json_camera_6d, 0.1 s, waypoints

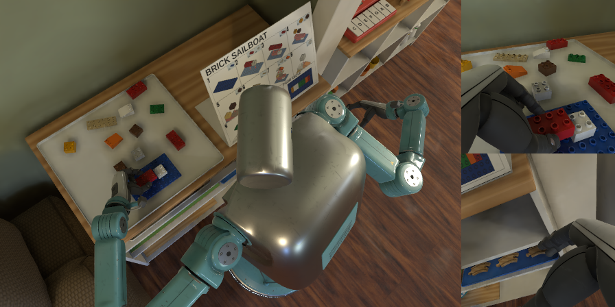R 431 -114 1233, -73 61 31, -28 -69 67, 96, tips 15 -12 123, 21 106 124, 4 106 125. L -264 77 1023, 46 -9 89, 63 74 -25, 16, tips 16 -24 124, 16 -65 125, 7 -45 63. Base. Camera 1823, 6 -36 -93
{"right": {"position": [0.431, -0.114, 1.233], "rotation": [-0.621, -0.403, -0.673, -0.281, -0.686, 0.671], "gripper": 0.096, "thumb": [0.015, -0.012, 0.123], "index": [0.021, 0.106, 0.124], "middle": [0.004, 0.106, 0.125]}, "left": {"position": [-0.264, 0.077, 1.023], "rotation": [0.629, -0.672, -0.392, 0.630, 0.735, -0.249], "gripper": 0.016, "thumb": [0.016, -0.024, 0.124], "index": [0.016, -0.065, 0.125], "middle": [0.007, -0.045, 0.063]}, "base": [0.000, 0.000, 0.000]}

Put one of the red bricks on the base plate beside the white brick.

{"right": {"position": [0.431, -0.114, 1.233], "rotation": [-0.622, -0.403, -0.672, -0.281, -0.686, 0.671], "gripper": 0.096, "thumb": [0.015, -0.012, 0.123], "index": [0.021, 0.106, 0.124], "middle": [0.004, 0.106, 0.125]}, "left": {"position": [-0.264, 0.081, 1.031], "rotation": [0.628, -0.673, -0.390, 0.632, 0.734, -0.249], "gripper": 0.001, "thumb": [0.017, -0.044, 0.119], "index": [0.018, -0.047, 0.119], "middle": [0.007, -0.045, 0.063]}, "base": [0.000, 0.000, 0.000]}
